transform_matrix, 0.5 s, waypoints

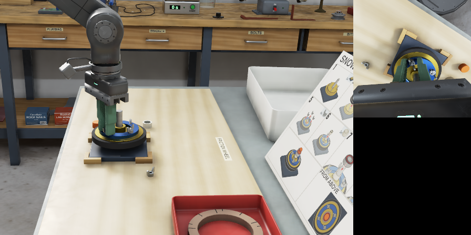R 504 -28 80, 0 0 -100, -57 82 0, 21. Base. Camera 581 -1016 500, 7 93 -37, 100 -7 4
matrix: -0.825 -0.566 -0.003 0.504 -0.566 0.825 -0.001 -0.028 0.003 0.001 -1.000 0.080; gripper: 0.021
base: 0.000 0.000 0.000

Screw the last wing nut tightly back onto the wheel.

matrix: -0.828 -0.561 -0.003 0.504 -0.561 0.828 -0.002 -0.027 0.003 0.000 -1.000 0.087; gripper: 0.020
